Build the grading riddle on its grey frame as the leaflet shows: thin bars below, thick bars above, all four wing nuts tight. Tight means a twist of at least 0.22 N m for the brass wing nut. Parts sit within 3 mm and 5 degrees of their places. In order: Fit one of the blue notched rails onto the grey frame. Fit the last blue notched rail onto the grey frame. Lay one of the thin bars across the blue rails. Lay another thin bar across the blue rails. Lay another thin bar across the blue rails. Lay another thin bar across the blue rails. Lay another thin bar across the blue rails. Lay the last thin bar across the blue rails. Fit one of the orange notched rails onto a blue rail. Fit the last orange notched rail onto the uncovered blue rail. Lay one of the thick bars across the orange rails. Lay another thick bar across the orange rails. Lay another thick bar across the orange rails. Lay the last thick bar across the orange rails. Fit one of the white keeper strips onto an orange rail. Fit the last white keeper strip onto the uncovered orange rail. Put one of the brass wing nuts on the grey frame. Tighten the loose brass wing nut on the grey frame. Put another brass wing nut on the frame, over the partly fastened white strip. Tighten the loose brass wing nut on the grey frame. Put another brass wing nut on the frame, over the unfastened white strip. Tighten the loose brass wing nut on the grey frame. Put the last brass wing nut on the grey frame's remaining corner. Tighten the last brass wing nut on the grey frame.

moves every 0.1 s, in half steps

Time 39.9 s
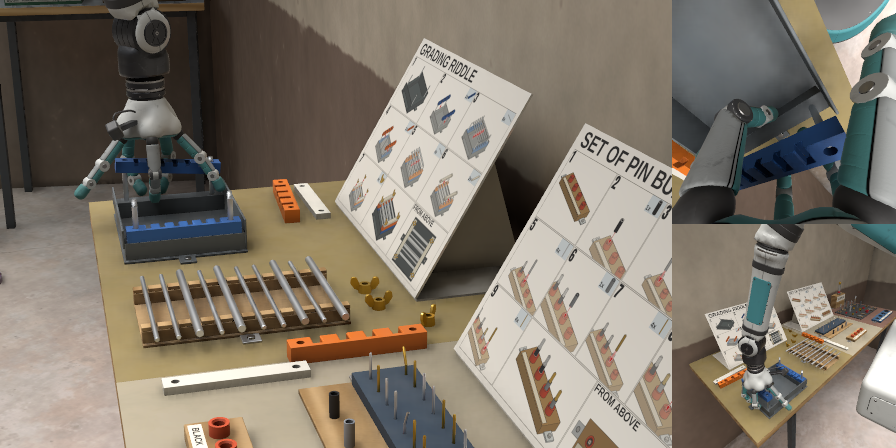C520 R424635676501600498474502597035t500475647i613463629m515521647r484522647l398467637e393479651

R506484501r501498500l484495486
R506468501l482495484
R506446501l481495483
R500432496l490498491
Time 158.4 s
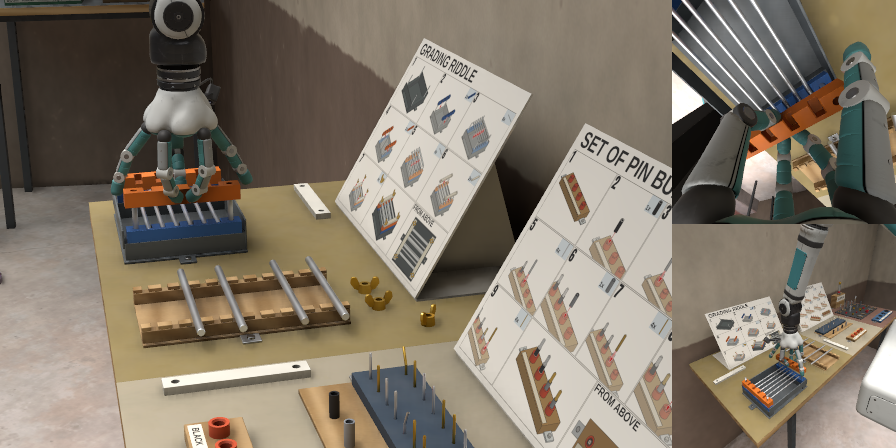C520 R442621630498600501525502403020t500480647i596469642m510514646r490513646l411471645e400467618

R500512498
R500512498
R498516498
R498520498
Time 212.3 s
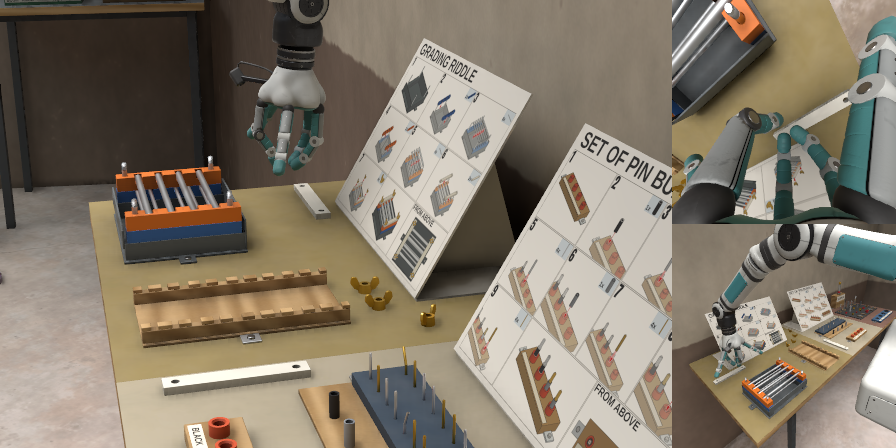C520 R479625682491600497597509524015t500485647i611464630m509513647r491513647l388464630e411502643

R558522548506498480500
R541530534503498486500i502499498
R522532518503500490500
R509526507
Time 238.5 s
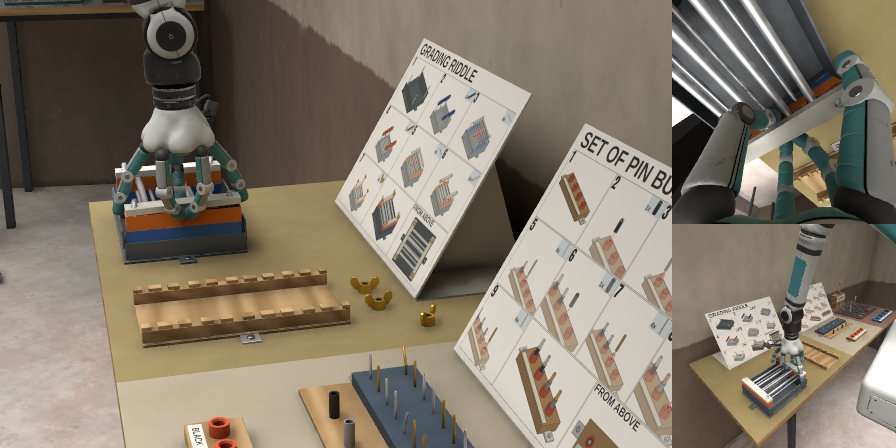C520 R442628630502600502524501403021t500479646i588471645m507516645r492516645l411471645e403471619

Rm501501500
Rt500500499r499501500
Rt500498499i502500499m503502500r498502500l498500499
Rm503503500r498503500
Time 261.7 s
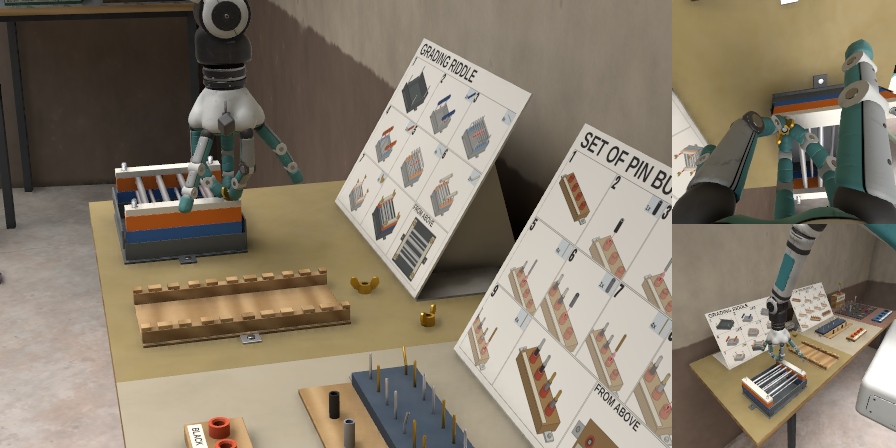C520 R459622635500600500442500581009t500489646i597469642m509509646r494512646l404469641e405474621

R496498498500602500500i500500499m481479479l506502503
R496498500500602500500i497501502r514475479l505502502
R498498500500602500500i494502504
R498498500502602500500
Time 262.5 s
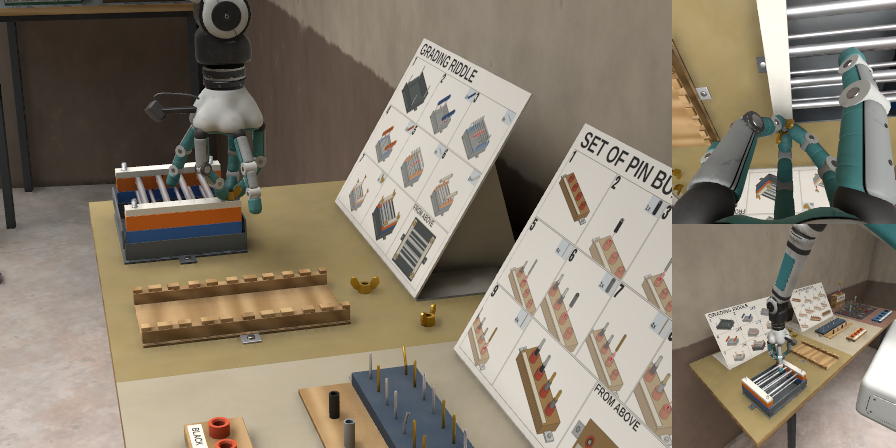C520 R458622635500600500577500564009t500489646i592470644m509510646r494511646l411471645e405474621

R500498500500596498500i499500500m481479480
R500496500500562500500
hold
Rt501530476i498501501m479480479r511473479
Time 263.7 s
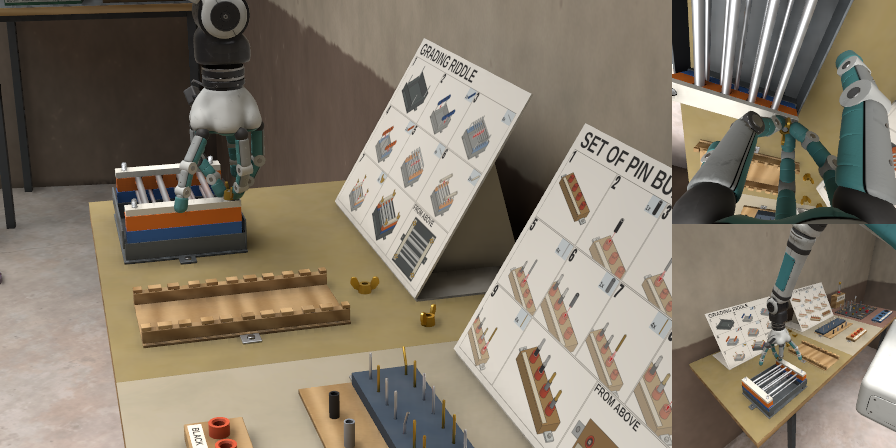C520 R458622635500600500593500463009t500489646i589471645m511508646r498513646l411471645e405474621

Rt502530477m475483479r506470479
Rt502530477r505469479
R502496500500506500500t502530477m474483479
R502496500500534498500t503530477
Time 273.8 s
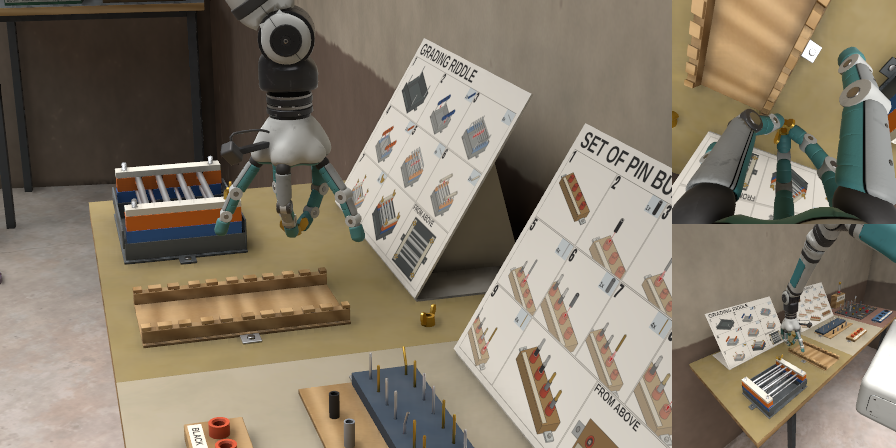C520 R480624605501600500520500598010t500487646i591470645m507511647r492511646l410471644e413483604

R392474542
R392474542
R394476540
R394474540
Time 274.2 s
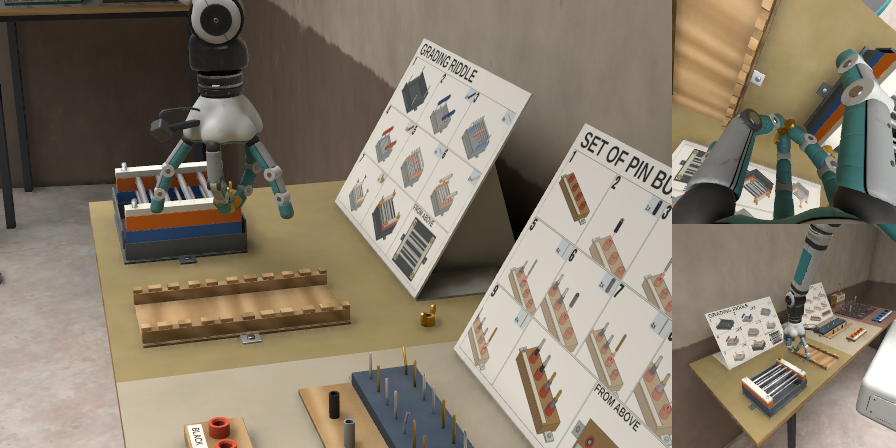C520 R457619614501600500520500598010t500487646i590471645m507510646r492511646l411471645e403469609

R394474542
R394474540
R400476537
R415488532500500502500
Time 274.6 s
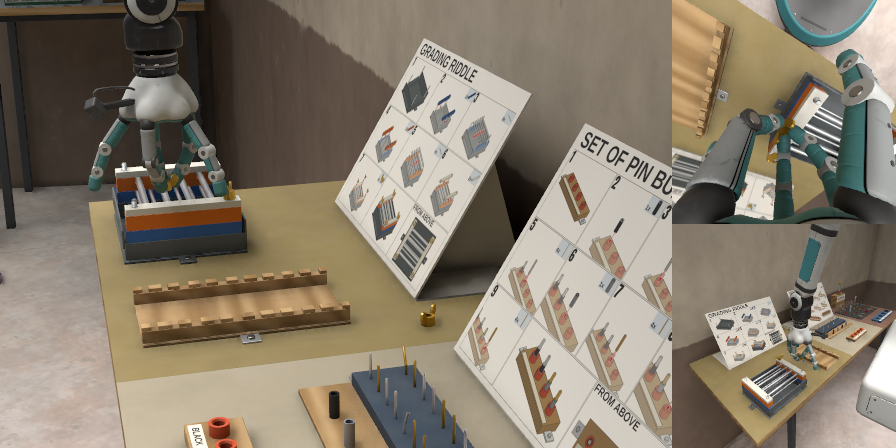C520 R435614623501600500520500598010t500487646i590471645m507510646r492511646l411471645e392459614

R433506524
R457518514
R481522506
R494516499
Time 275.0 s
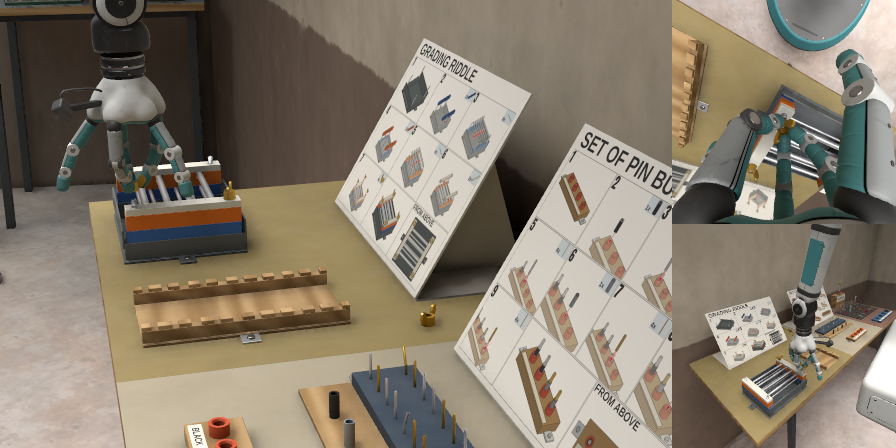C520 R425617627501600499520500598010t500487646i590471645m507510646r492511646l411471645e391459618

hold
hold
R498498498
hold
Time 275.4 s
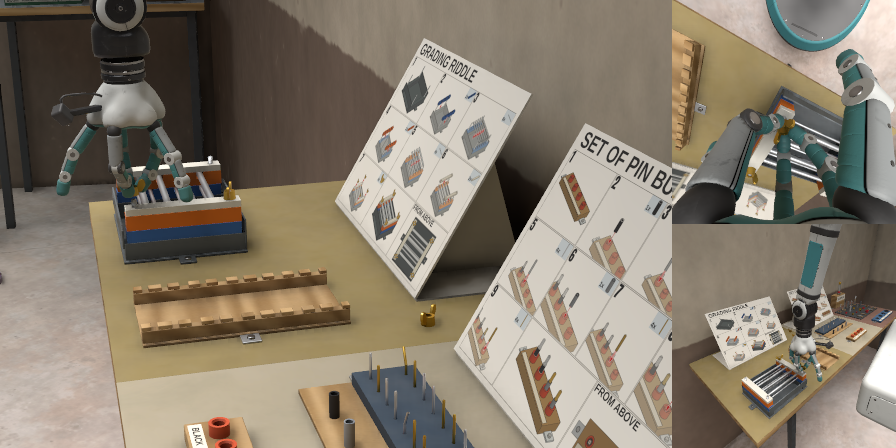C520 R425618626500600500520500598010t500487646i590471645m507510646r492511646l411471645e392459618

hold
hold
hold
R500500496
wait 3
R498504500
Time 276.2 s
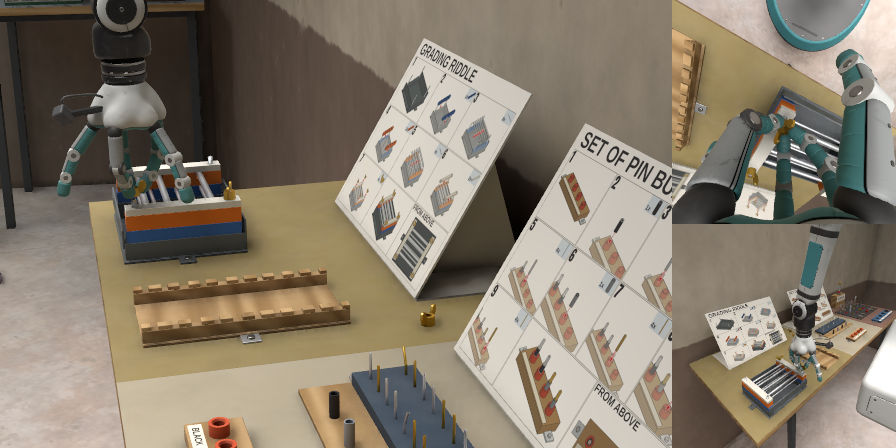C520 R425618626500600500520500598010t500487646i590471645m507510646r492511646l411471645e392459618

R498510500
R498510500
R500508498
R500506498
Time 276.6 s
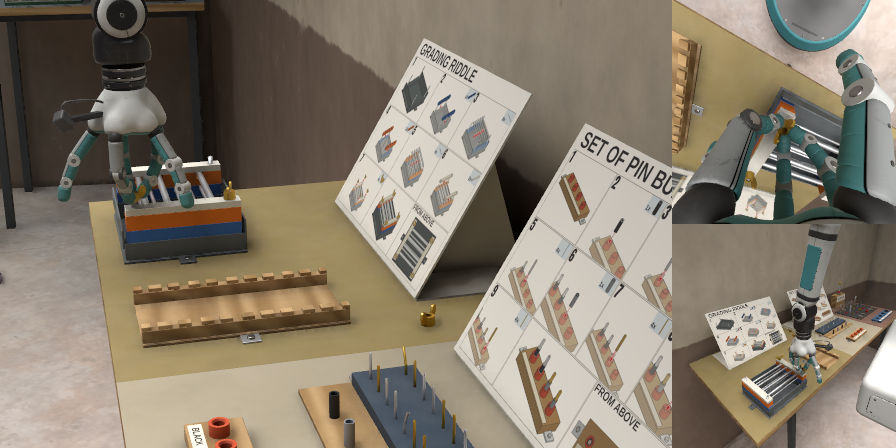C520 R425620626500600500520500598010t500487646i590471645m507510646r492511646l411471645e394461618

R498506498
hold
R498500498
hold
hold
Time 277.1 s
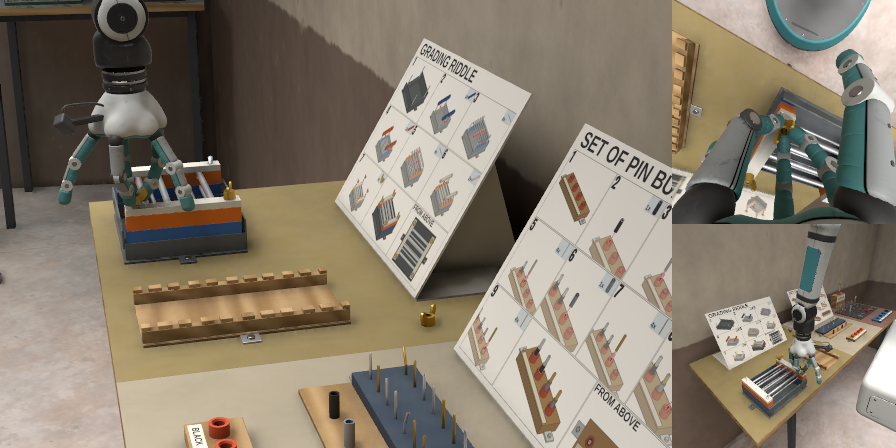C520 R425621627500600500520500598010t500487646i590471645m507510646r492511646l411471645e394462618

R498500498500538500500
R498500498500576500500
R498500498500592500500
R496500498502594500500
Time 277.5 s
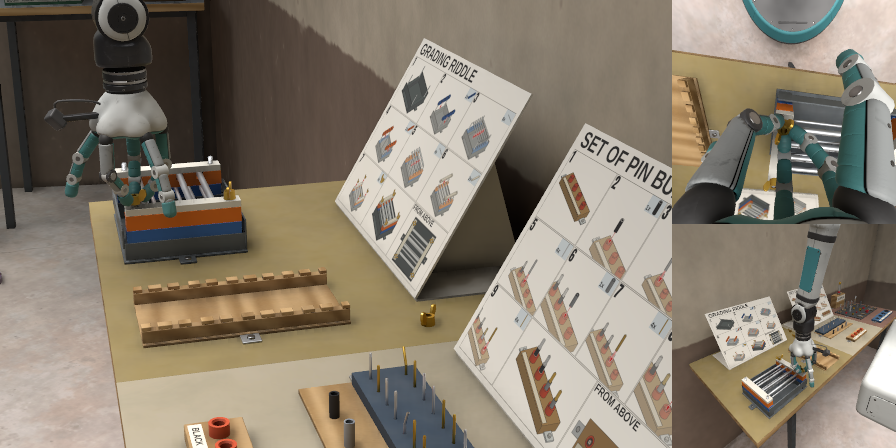C520 R425621627500600499560500580010t500487646i590471645m508510646r492511646l411471645e394462618

R496500498502596500500
R496500496500590500500
R496500498500556500500
R496500498500520500500t500509496i499500501m493490494r503491496
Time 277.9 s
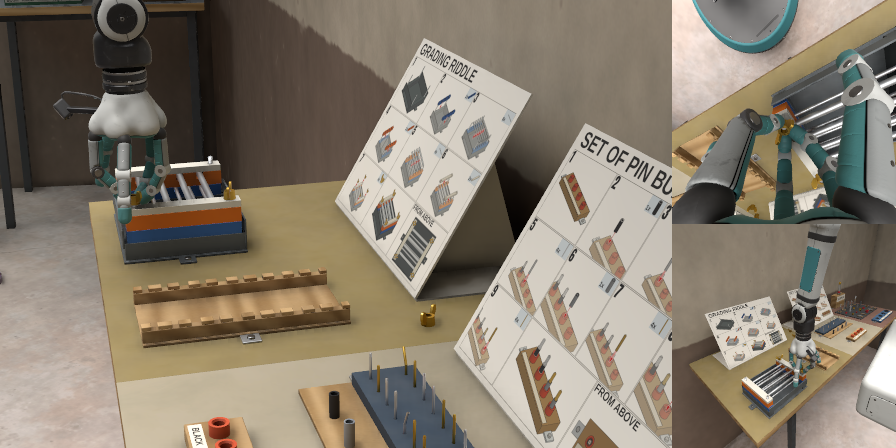C520 R425621627500600500594500533010t500487646i590471645m508510646r493512646l411471645e394462618

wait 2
Rt500507496m495493495r502493496
Rt500502499m498498499r501498499
Rt500500499i501500499m501500500r500501500
Rt500499500m501500500
Rm501500500r499500500
R498500498t500499500m500501500r499500500
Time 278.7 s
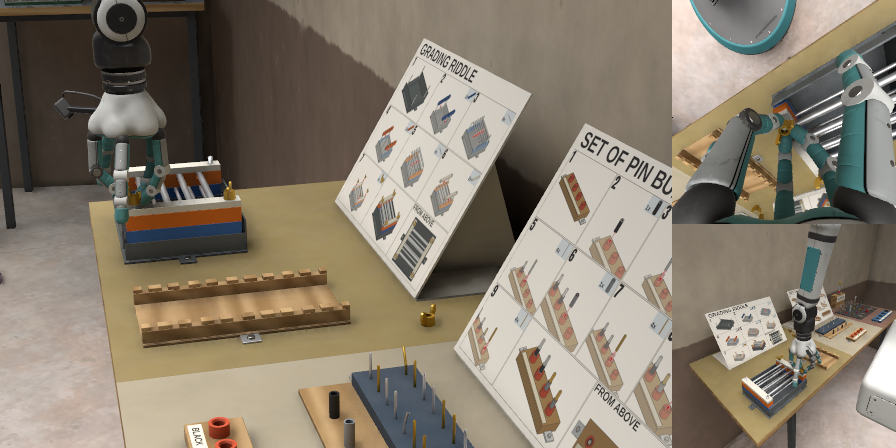C520 R425621626500600500595500532014t500486646i590471645m510512647r492514647l411471645e394462618

Rt500496499m501502499r497502499
Rt500493500i508498496m504506499r495505500l492498496
Rt500490501i512496493m507510499r491509500l485495491
Rt500492501i513496492m505508500l484495490
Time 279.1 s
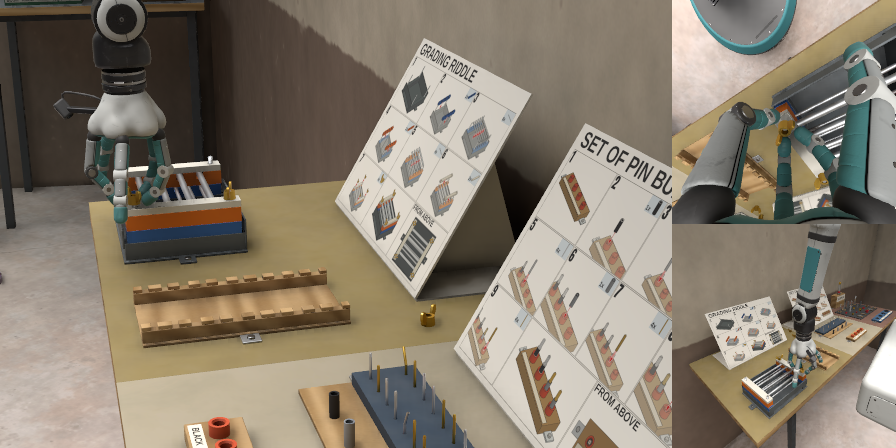C520 R425621626500600500595500532031t500477647i598468640m514519646r486519646l401468640e394462618

Ri512496491m503504500r497504500l486495490
Ri510497493l490497492
R500498500i507498495r501499501
R504492500i505498496m500500501l496499497
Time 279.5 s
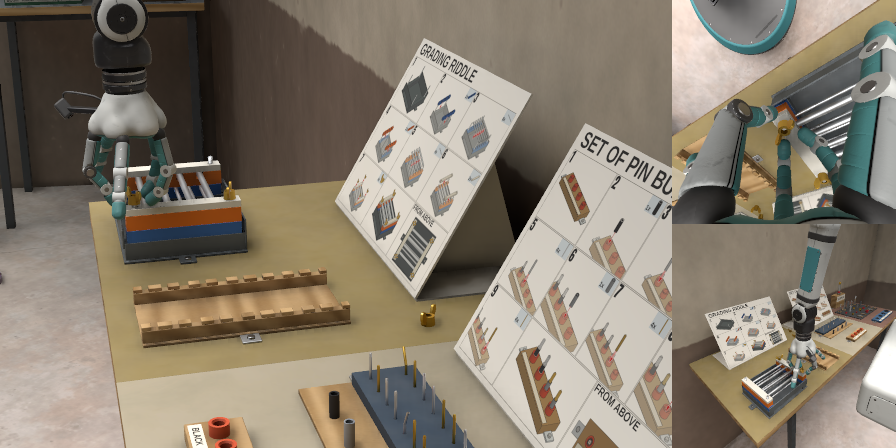C520 R425621627500600500595500532036t500474647i610464632m516521646r484522647l389464631e394462618

R508486505i503499497r500499500
R508488523500490500500
R508496539500478500500
R521500538500474500500
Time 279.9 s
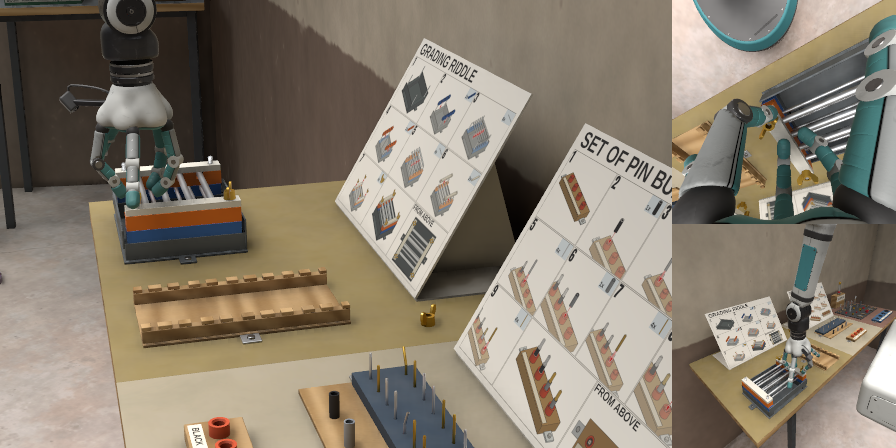C520 R427620632500600500591500542037t500473647i612463629m516521647r485521646l387463629e393461621

R536500525500472500500
R540498502502472500500t500502499
R534498479502474500500
R515498463500474498500t500504498
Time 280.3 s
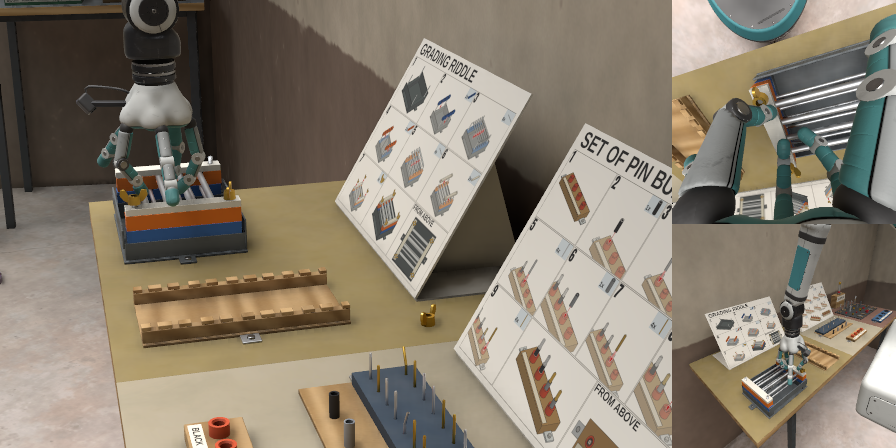C520 R435620632499600500581501558036t500474647i613463629m516521647r485521646l387463629e396464621

R496498455500472498500
R471500463500472500500
R454500478500472500500
R447500503500472500500t500496502
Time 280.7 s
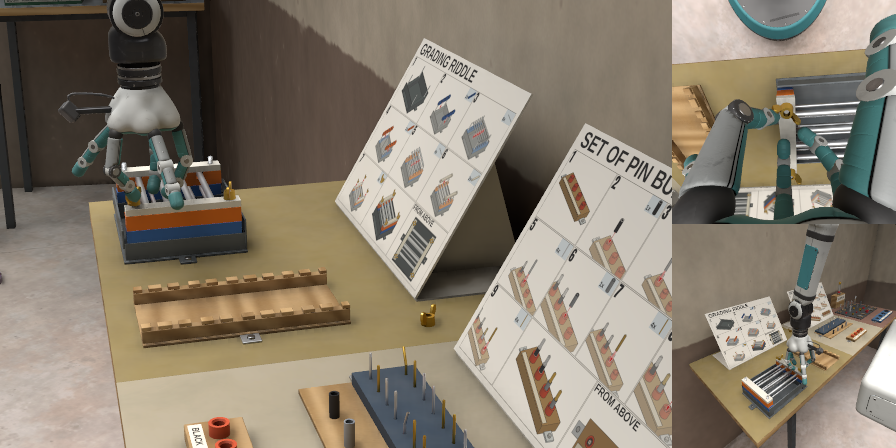C520 R429620627500600500568500574034t500478645i613463629m516521647r484521646l387463629e395462618

R451500526500472500500t500495502
R470500541500474500500t500495502
R494500546500474500500
R519500538500474500500
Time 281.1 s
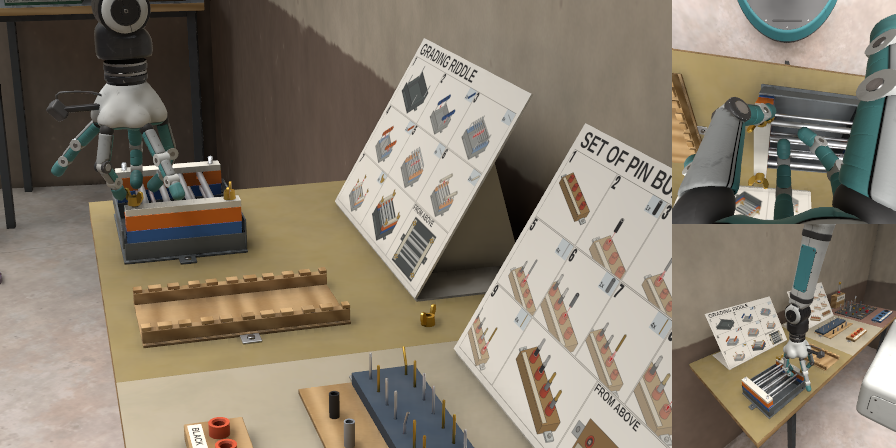C520 R425620635500600500552500586039t500470648i613463629m516521647r484521646l387463629e392461623

R532500523500474500500t500502500
R536498499502474500500
R534498477502472500500t500505499
R518500458502472500500
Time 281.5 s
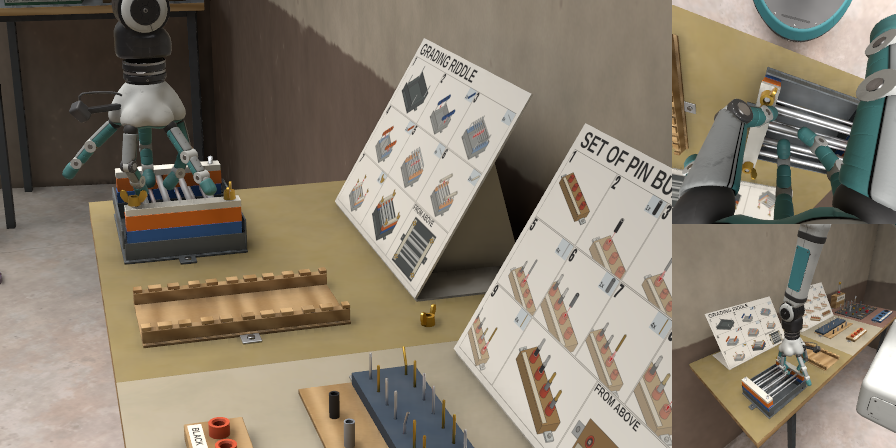C520 R432620635500600500534500594035t500476646i613463629m516521647r484521646l387464629e394463623

R498500454500472498500
R470500461500472498500
R452498475500472500500t500496501
R446500499500474500500t500496501
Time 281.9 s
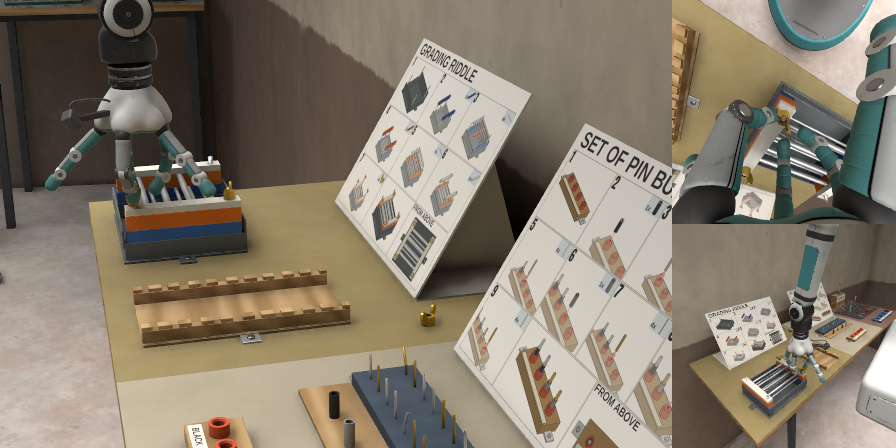C520 R426620628500600500514500599035t500475646i613463629m516521647r484521646l387464629e394461619

R452500520500474500500t500496501
R470500537500474500500
R492498543500474500500
R515500536500474500500t500502499
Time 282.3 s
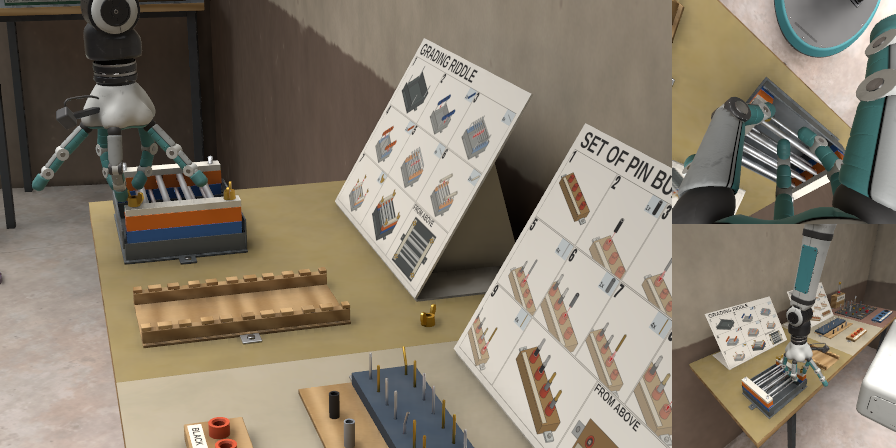C520 R421620636500600500494500600039t500469648i613463629m516521647r484521646l387464629e391461624

R532500519500472500500t500504498
R538498498502472500500t500505498
R536498475502472500500t500503499
R518500458500472500500
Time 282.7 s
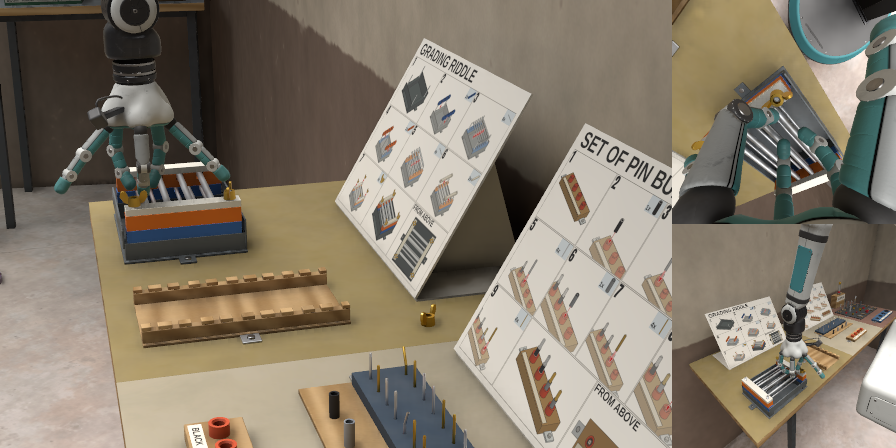C520 R428620635500600500474500597034t500478645i613463629m516521647r484521646l387464629e393462623

R495500449500474500500
R470500457500474500500t500496502
R452500471500474500500t500495502
R448500495500474500500t500495502
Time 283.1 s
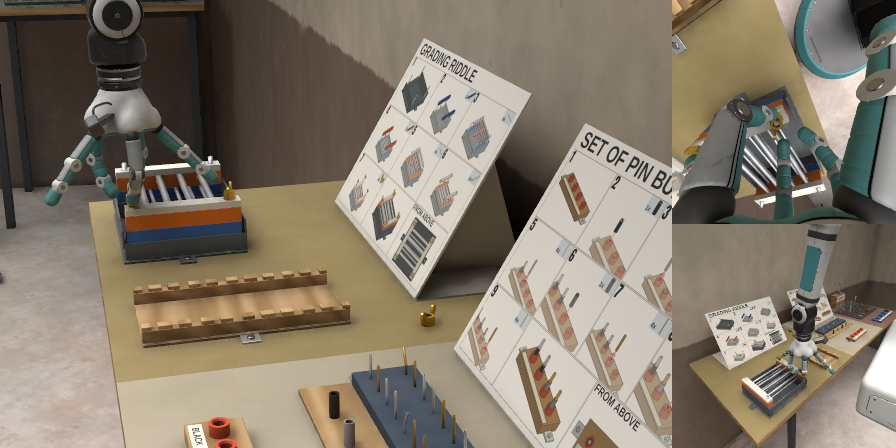C520 R422620628500600500456500590037t500473647i613463629m516521647r484521646l387464629e393461619

R452500516500474500500
R471500533500472500500
R492500539500472500500
R515498532500474500500t500504499
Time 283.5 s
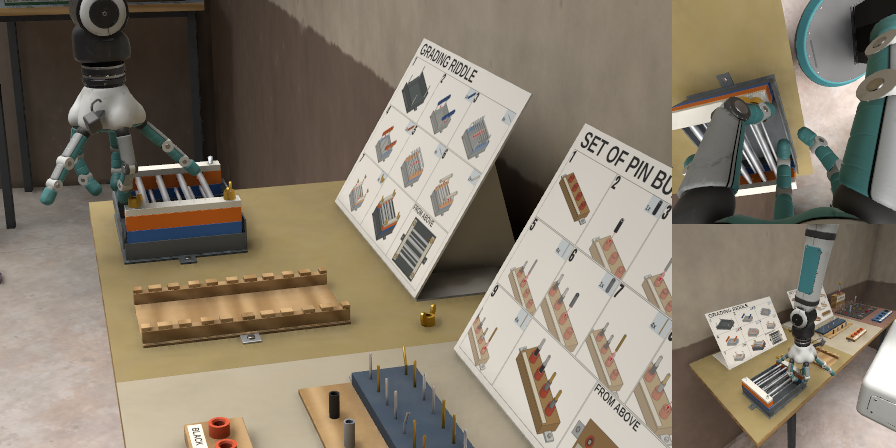C520 R417621634500600499439501579039t500470648i613463629m516521647r484521646l387464629e391460624

R535498517502474500500t500505499
R543498496502472500500t500505499
R541498474502472500500
R520500456500474500500
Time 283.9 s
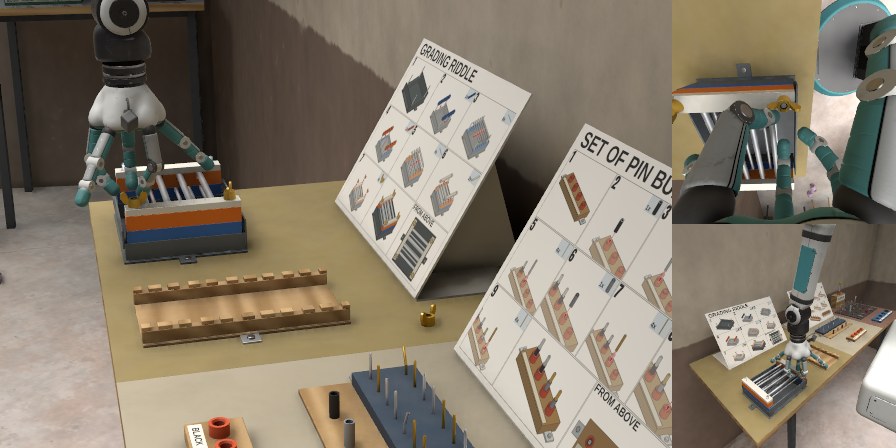C520 R425620633500600500424500565033t500478646i613463629m516521647r484521646l387464629e393461623

R497500447500474500500t500496501
R472500455500474500500t500495501
R461500466500476498500t500495501
R480502480500484500500
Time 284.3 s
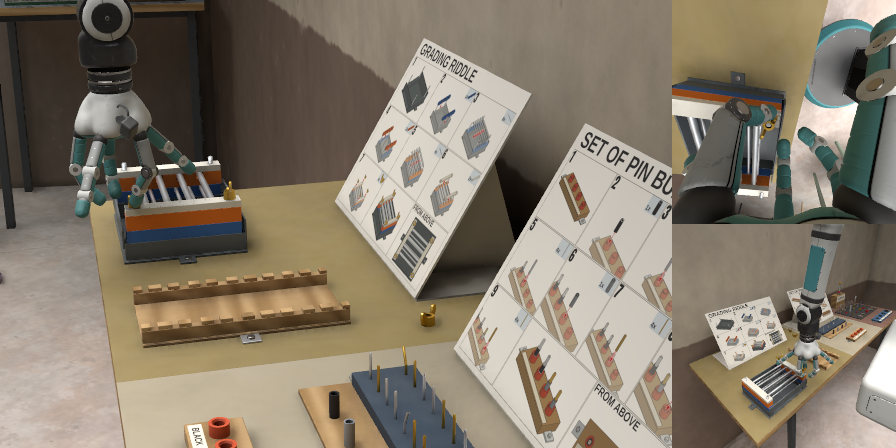C520 R420621625500600500414500550038t500472647i613463629m516521647r484521646l387464629e393460618

R509504491
R528504505
R529504513t500501500
R517502512t500502500
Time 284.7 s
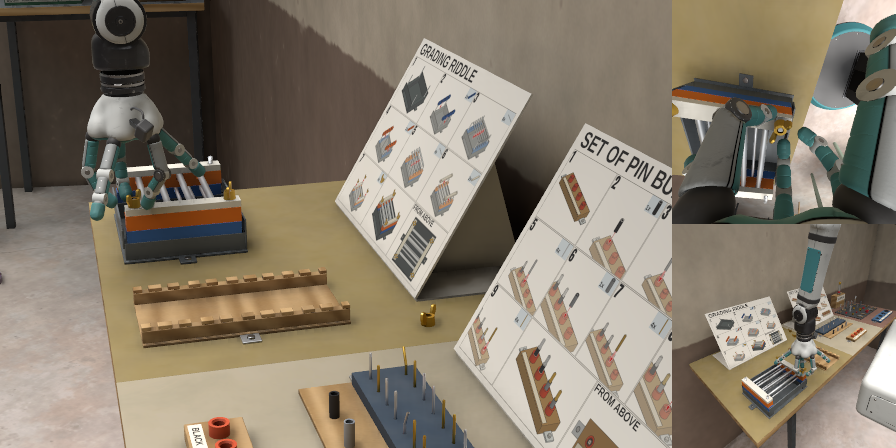C520 R425622626500600500413500549037t500473647i613463629m516521647r484521646l387464629e395462618

hold
hold
hold
hold
Rt500502500m498498500r501499500
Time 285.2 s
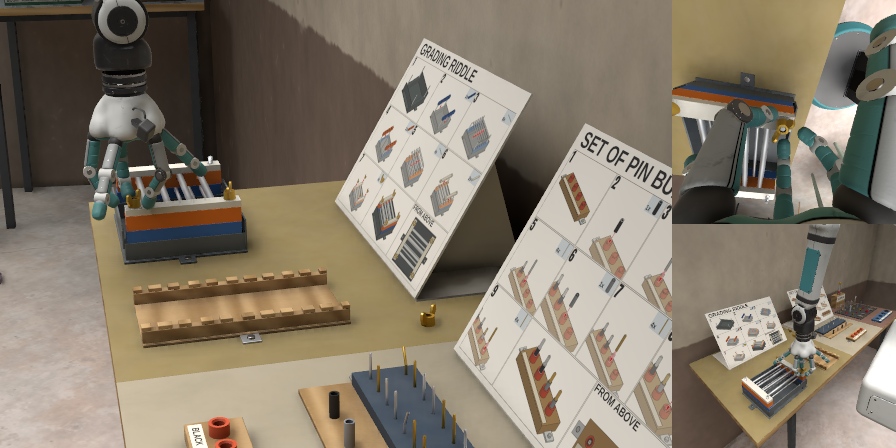C520 R425622626500600500413500549036t500474647i613463629m516521647r484521646l387464629e395462619

R500498498t500505500m496495500r503496500
Rt500505500
Rt500506500m496495500r503496500
Rt500505500m496495499r503496500
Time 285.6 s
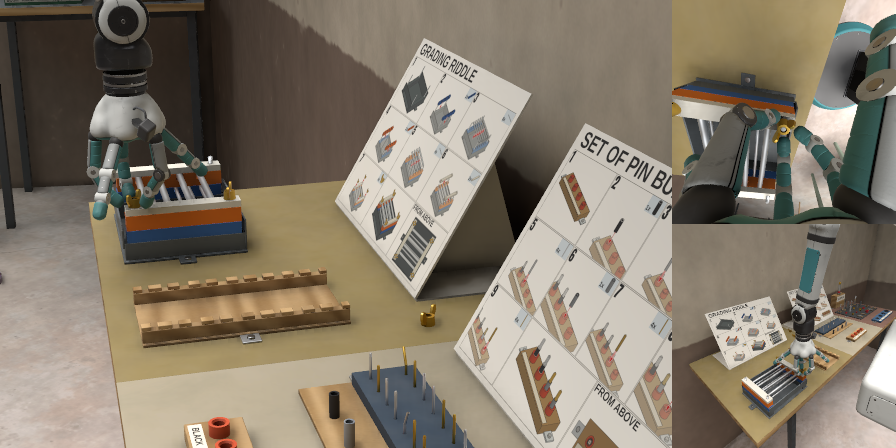C520 R425622626500600500413500549025t500480647i613463629m512516647r487517647l387464629e395462619

Rt500506500m496495499r503496500
Rt500506500m496495500r503496500
Rt500506500m497496500r503496500
Rt500501500m497496500r503496500
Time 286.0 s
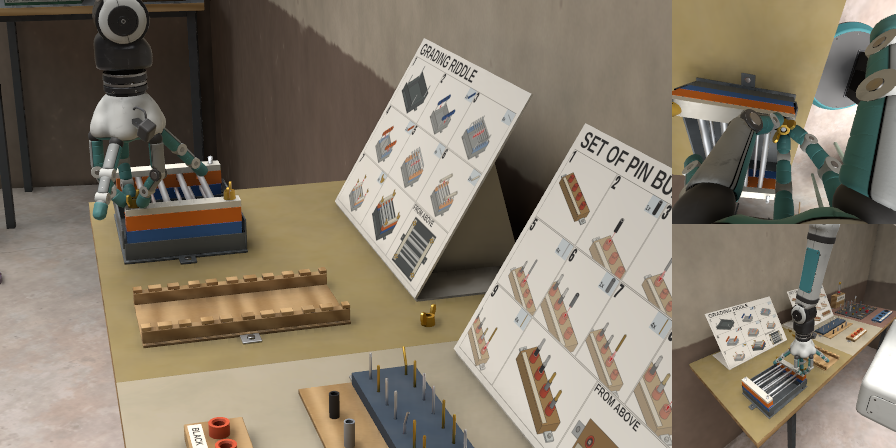C520 R425622626500600500413500549014t500485647i613463629m508512647r490513647l387464629e395462618

Rt500500499m500499499r504496500
Rt500509495i499500501m496494496r504495496
Rt500522487i496501504m490485489r510487489l503501503
Rt500527482i494502505m486481485r512483485l506502505
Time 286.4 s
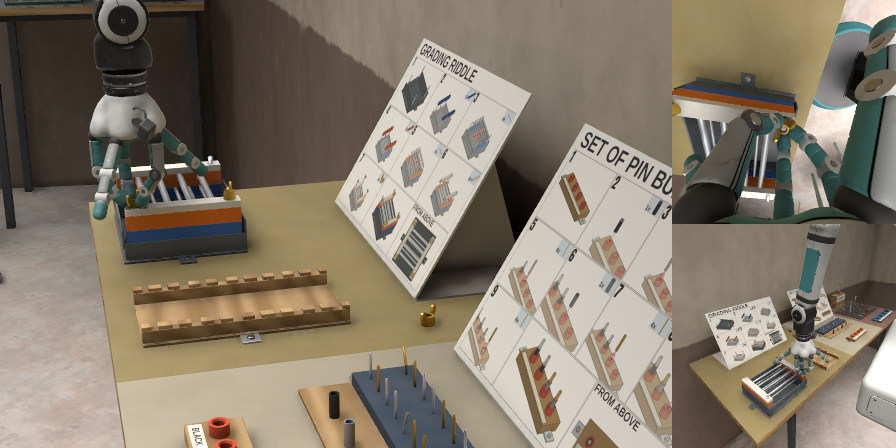C520 R425622626500600500413500550010t500487647i612463630m507510647r492511646l388464630e395462619

Rt500527482i494502505m486481485r513482486l506502505
Rt500525483i494502505m487481485r513483486l506502505
Rt500524484i494502505m488482486r512483487l506502505
R498498500500506500500t500526481i494502504m486479483r514481484l506502505
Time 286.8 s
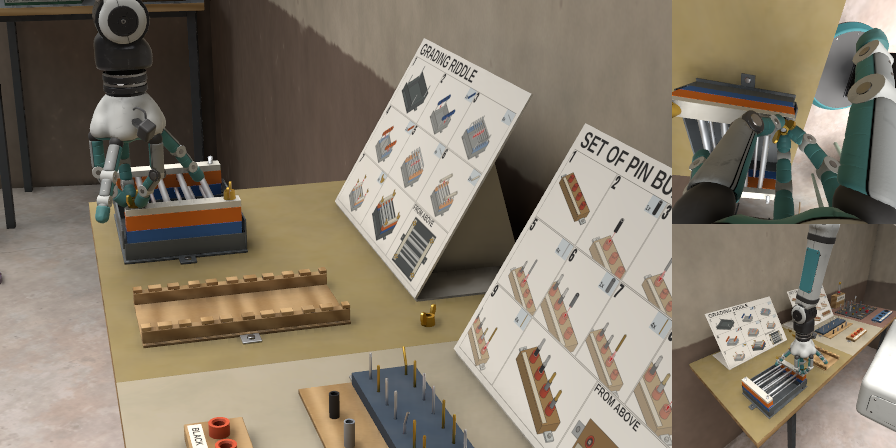C520 R425622626500600500413500550009t500488647i604466636m507510647r492511646l395466636e395462618

R498498500500540500500t500529478i494502504m485477481r515479482l506502504
R498498500500578498500t500532475i494502504m483476478r517477479
R498498498500598498500i493502504
R498498498502602500500i494502504m480477478r515477480l504501503
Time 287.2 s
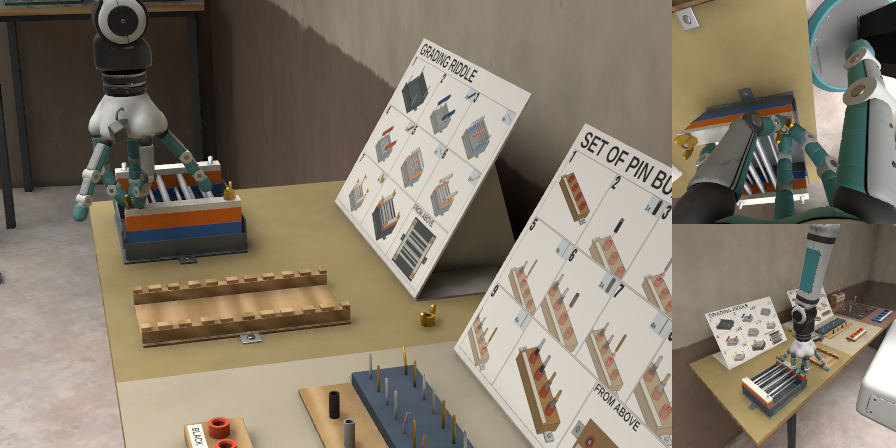C520 R426622626500600499445501584008t500489646i597468642m509509647r494511646l401468640e395462619

R498498498502602500500l506502503
R498498498500602500500i497501502r514476480l504501502
R498498500500602500500t500531476i499501500l500500499
R498498500500602500500l502501501
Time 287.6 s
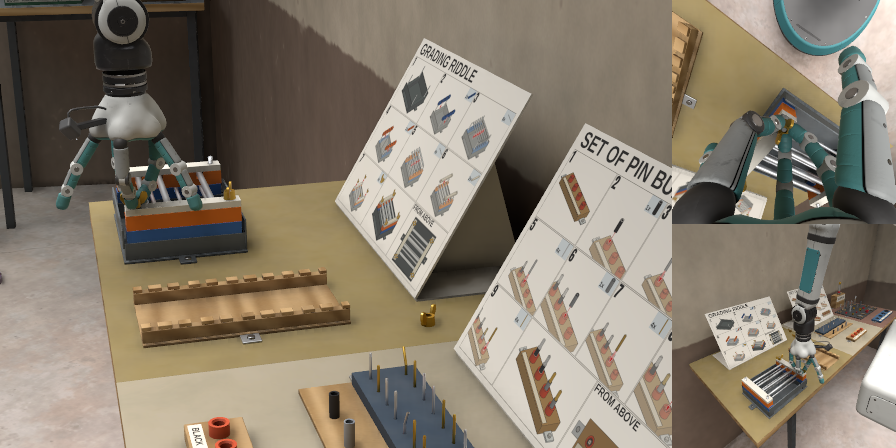C520 R425622626500600500517500598008t500488646i592470644m509509647r493511646l406469643e395462618

R498498498500602500500
R498498498500602500500i497501501l505501502
R498498498500602500500
R498498498500602500500t501531476m479478478l503501501
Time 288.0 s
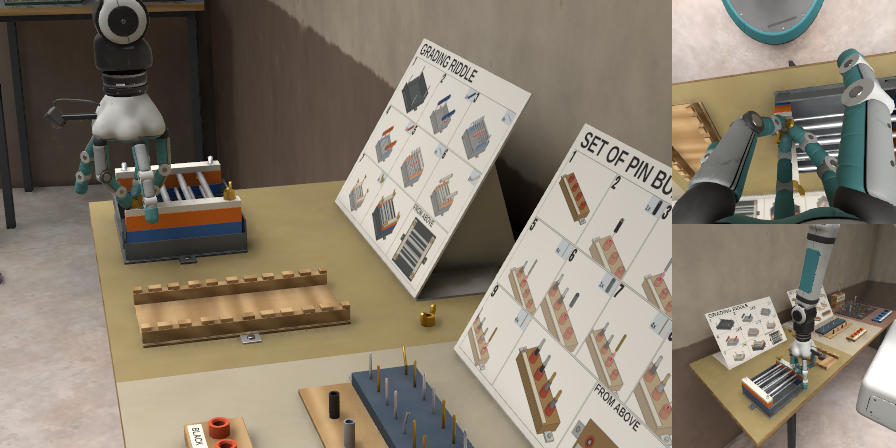C520 R425622626500600500580500560008t500489646i590471645m509509647r493511646l410471645e395462619

R498498498500600500500
R498498498500594498500
R498498498500560498500
R498498498502524500500t501526481i498500501m480481482r510479484l501500501
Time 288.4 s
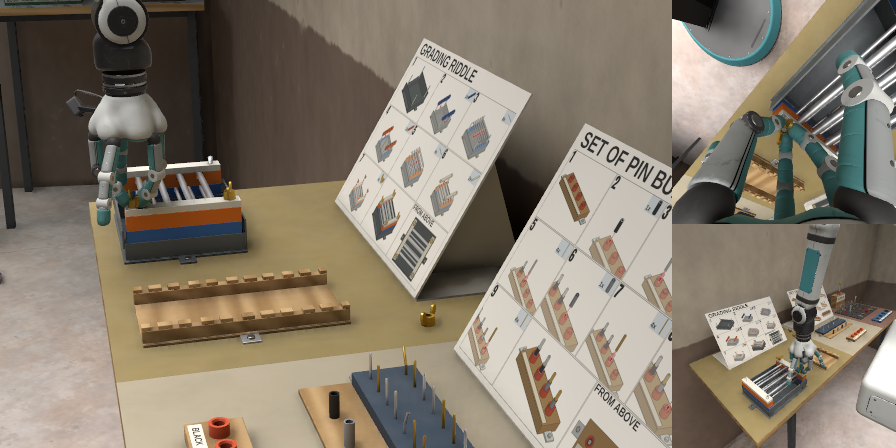C520 R425622626500600499600500503009t500489646i589471645m509509647r494512646l411471645e395462619

Rt501524483m481484483r508480486
R500498498500500500500t501527481i499500500m479481481r509477484
Rt501529477m477479478r511475481
Rt501531476i501500500m477478477r511474480l500500499
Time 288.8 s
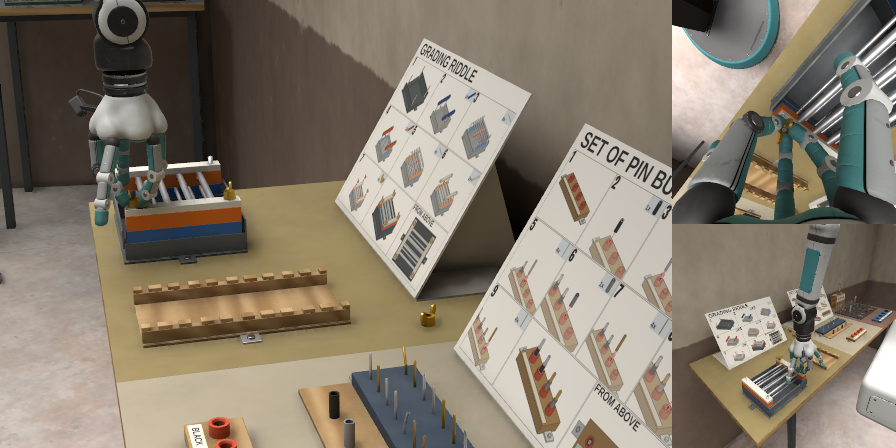C520 R425622626500600500600500501009t500489646i588471645m509509647r494512646l412471646e395462618

R498498498500508500500t502531476
R498498498500544500500t502531476i501500500m476479477
R498498498500584500500t502530476l499500500
R498498498500604500500t502530476m476479476
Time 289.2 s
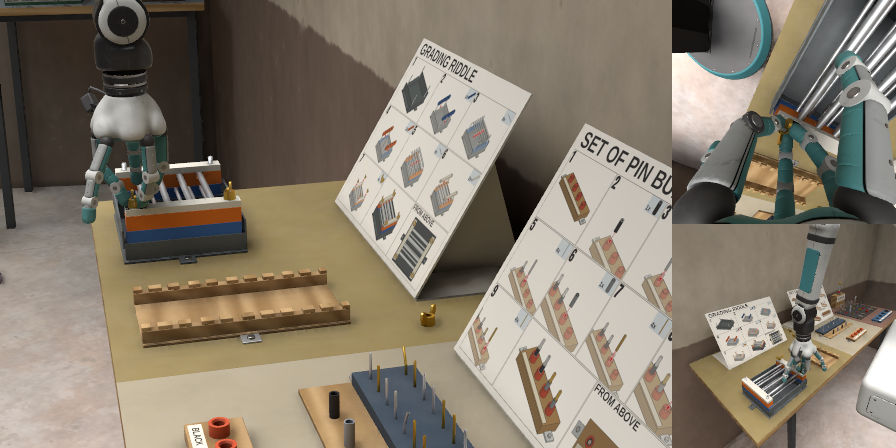C520 R425622627500600500596500471009t500489646i589471645m509509647r495512646l412471645e395462618

R498498498500602498500t502530476r510473480
R500498498500566498500t502530476m474480476r508472480
Rt502530476m472481476r505472481
Rt503530476r504471481
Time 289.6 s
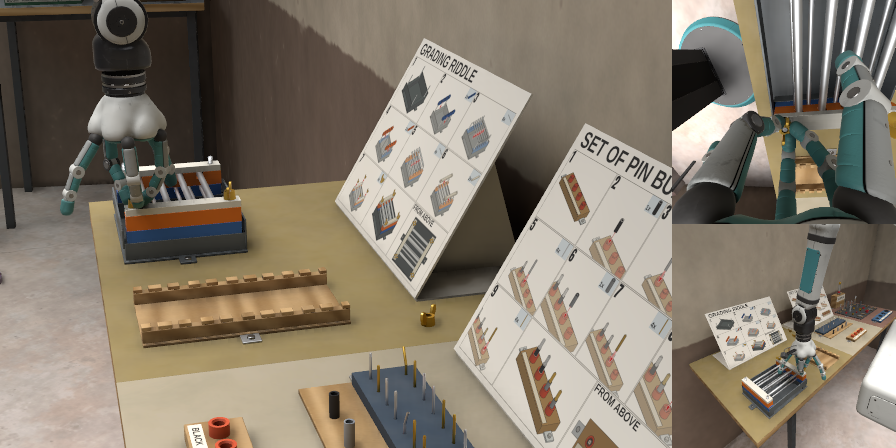C520 R425622627500600500571500430009t500489646i589471645m511507646r498513645l411471645e395462618

R500498498500502500500t503530476r504470481
Rt503530476m473483477r505470480
Rt503530477m476484479r508470479
R495498493500504500500t503530477
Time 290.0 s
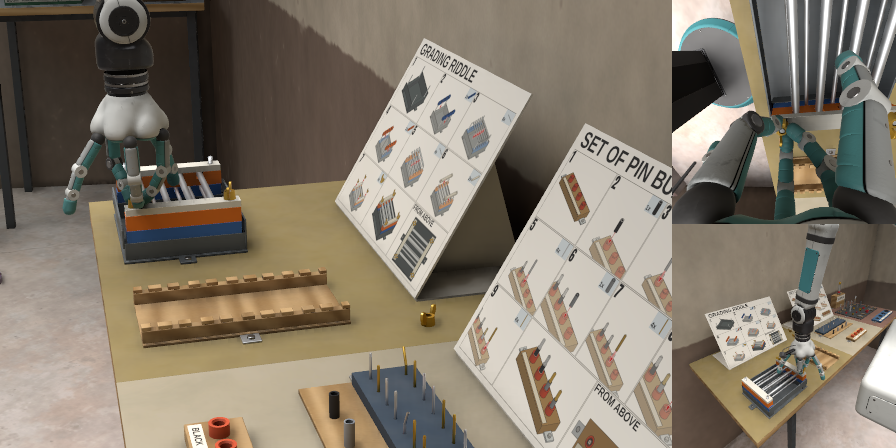C520 R426622627500600500571500429007t500489646i589471645m508506646r495513646l411471645e395462619

R495498493500526500500t503530477r507470479
R495498493500552500500t504530476
R495498493500564500500t504530476m474484478r505469478
R496498496500564500500t504530476r504468478
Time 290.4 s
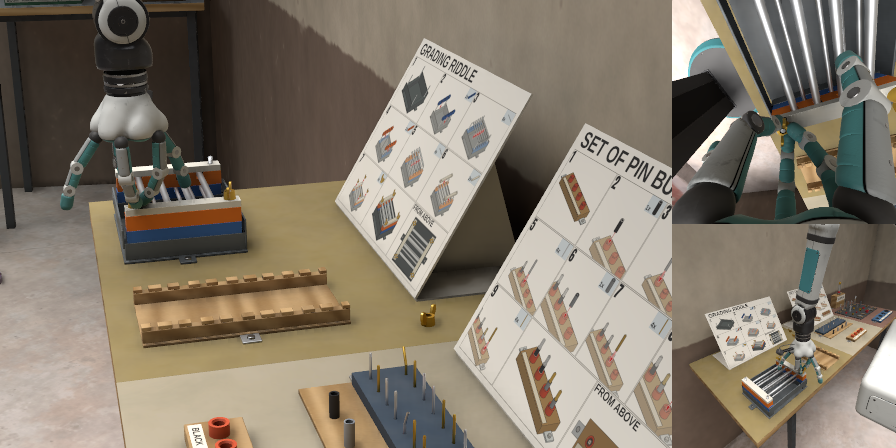C520 R426622627501600500547500412008t500489646i589471645m509506646r497513646l411471645e395462619

R496498496500542500500t504530476m473485478
Rt504530476r503467478
Rt505530476r502467478
Rt505530476r502466478
Rt503524483m480486483r504473483
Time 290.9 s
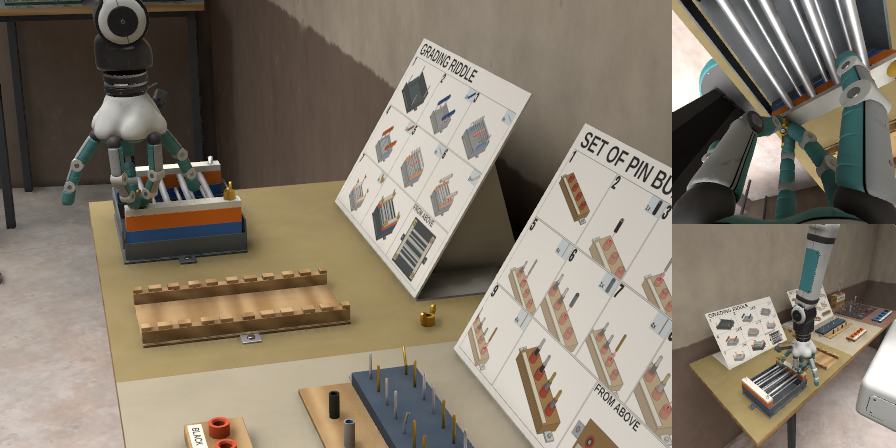C520 R426622627501600500532500405008t500489646i589471645m509506646r497514645l411471645e395462619

Rt501509495m493496496r502491496
Rt500499500m500501500r499500500
R496498496r499500500
Rr498500500
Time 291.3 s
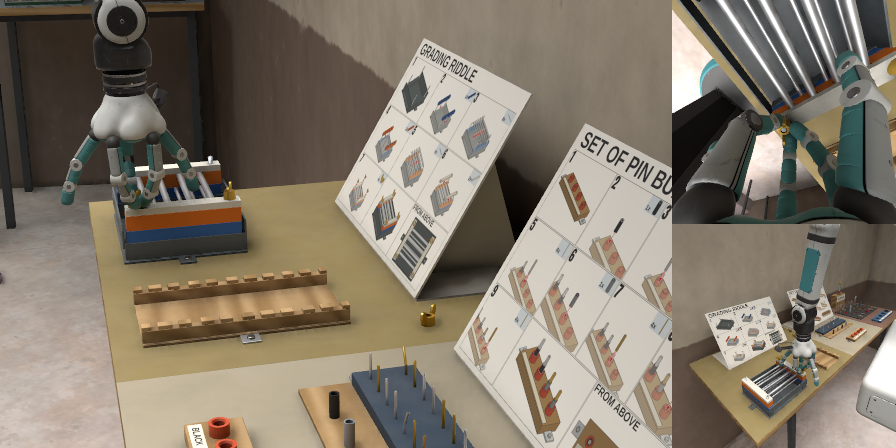C520 R426622627501600500531500405013t500486647i589471645m512507647r499516645l411471645e395462618

Rt500500499m499501499r497500500
Rt500498499m500503499r495502500
Rt500493499i508497496m502509499r491505500l492497496
Rt500491500i513496492m502511500r489507502l487496492
Ri513496492m501509501r488507502l487496492
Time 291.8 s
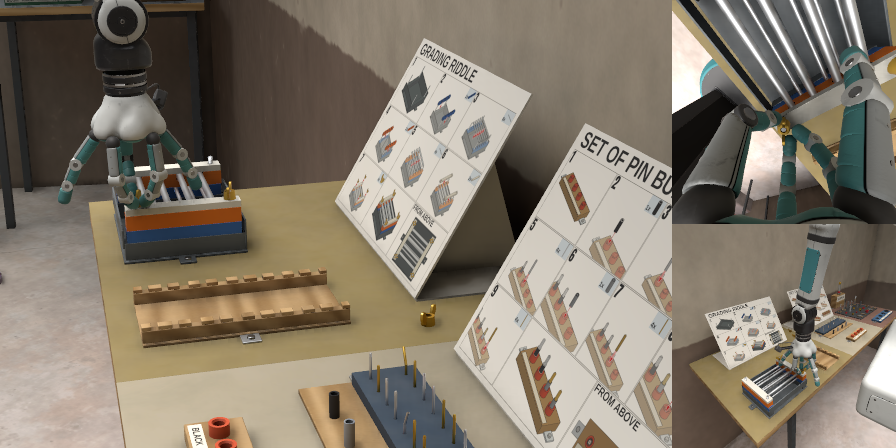C520 R426622627501600500530500405024t500480646i595469642m513514645r495520644l405469642e395462618

R496496498t500497500i513496491m500504501r488505502l487496491
R498488498t500501500i510496492r489501501l490497493
R500476498t500501500i509497493r496497500l492497494
R500458498r502495500l494498495
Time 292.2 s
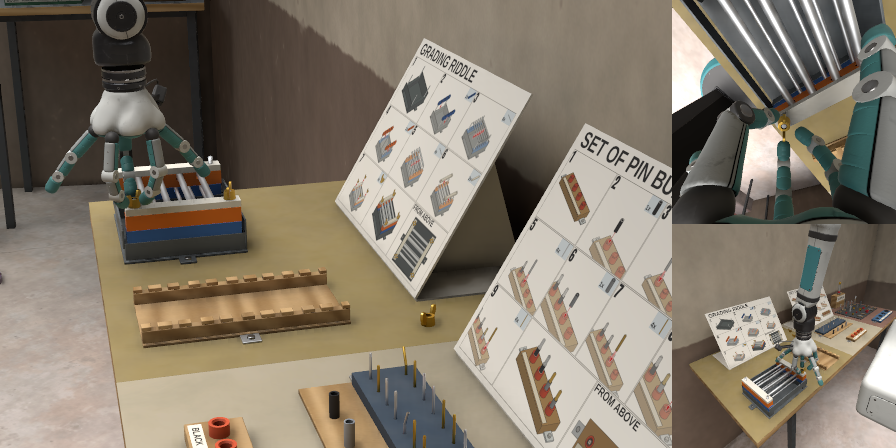C520 R425620626500600500530500405033t500478646i609464632m513518646r482523646l391465632e393461618

R498446498i503499497r505495500
R498446498
R498452500i501500499
R500466500i502499498
